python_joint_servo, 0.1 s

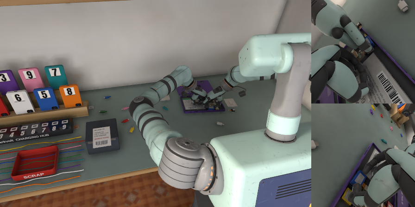R joints 102 61 -89 101 126 -47 -20, 530 -72 15, 0 0 -100, 13 99 0, 15, tips 16 21 92, 14 58 93, 5 38 53. L joints 88 32 -61 71 124 -77 -26, 575 -29 1, 0 -1 -100, 13 99 -1, 0, tips 15 -34 86, 17 -46 87, 5 -37 61. Torso joints 127. Base. Camera -176 375 683, 75 -18 -63, -23 -97 1
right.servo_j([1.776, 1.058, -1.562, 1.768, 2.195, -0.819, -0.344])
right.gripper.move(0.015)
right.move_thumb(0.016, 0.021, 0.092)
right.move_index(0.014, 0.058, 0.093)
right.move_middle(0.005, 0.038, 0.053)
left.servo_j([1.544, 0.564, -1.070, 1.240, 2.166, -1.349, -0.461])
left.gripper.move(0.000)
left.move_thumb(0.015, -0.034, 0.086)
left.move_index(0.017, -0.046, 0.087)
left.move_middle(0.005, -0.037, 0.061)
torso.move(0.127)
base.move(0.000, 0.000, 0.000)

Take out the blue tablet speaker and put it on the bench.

right.servo_j([1.786, 1.063, -1.555, 1.768, 2.210, -0.834, -0.340])
right.gripper.move(0.000)
right.move_thumb(0.016, 0.041, 0.081)
right.move_index(0.018, 0.038, 0.082)
left.servo_j([1.528, 0.553, -1.077, 1.224, 2.151, -1.343, -0.479])
left.gripper.move(0.002)
left.move_thumb(0.015, -0.029, 0.090)
left.move_index(0.015, -0.051, 0.092)
left.move_middle(0.005, -0.037, 0.060)
torso.move(0.126)
